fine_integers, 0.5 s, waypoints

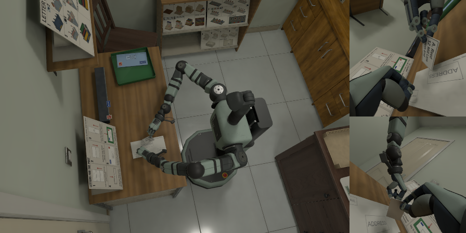R 523 -59 915, 48 52 -71, 48 53 70, 0, tips 13 35 104, 14 45 105, 5 37 56, -8 35 49. L 599 17 867, 25 -24 -94, -66 66 -35, 0, tips 18 -37 68, 14 -40 105, 5 -37 62, -8 -33 56. Base. Camera 587 471 2589, -13 -35 -93, -98 19 7
52264,-5912,91503,9640,24941,10200,0,1269,3522,10372,1383,4453,10501,548,3722,5572,-813,3475,4947,59857,1735,86705,-11346,27348,-4880,0,1794,-3700,6751,1446,-4021,10463,493,-3653,6225,-814,-3333,5554,0,0,0

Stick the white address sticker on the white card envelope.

51985,-5459,90164,9448,25076,10258,32,1402,3901,10244,1428,4114,10382,546,3698,5497,-819,3551,4874,59861,1768,86686,-11348,27350,-4865,0,1793,-3757,6708,1447,-4001,10483,480,-3601,6290,-812,-3334,5545,-11,2,0
